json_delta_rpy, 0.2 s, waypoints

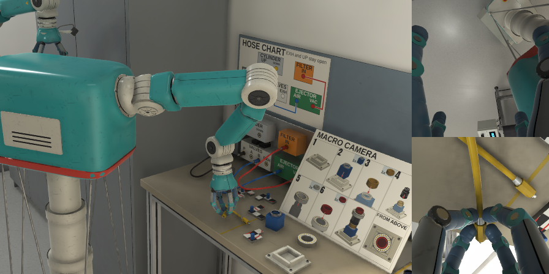R 147 -490 40, -13 -17 -98, -72 -66 21, 14, tips 0 -11 121, 11 0 122, 0 16 122, -14 0 122. L 239 179 428, 0 0 -100, 0 -100 0, 126, tips 0 73 123, 73 0 123, 0 -73 123, -73 0 123. Camera -1181 -843 835, 88 28 -37, 32 -95 3

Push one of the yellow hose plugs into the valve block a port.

{"right": {"position": {"x": 1.1, "y": 1.7, "z": 11.9}, "rotation": {"roll": -2.1, "pitch": -0.1, "yaw": 0.0}, "grip": 0.00, "thumb": {"thumb_x": 0.0, "thumb_y": 8.6, "thumb_z": -4.4}, "index": {"index_x": -16.8, "index_y": 0.0, "index_z": -9.3}, "middle": {"middle_x": 0.0, "middle_y": -17.2, "middle_z": -9.1}, "ring": {"ring_x": 17.0, "ring_y": 0.0, "ring_z": -9.2}}, "left": {"position": {"x": 0.2, "y": -0.5, "z": -0.2}}}
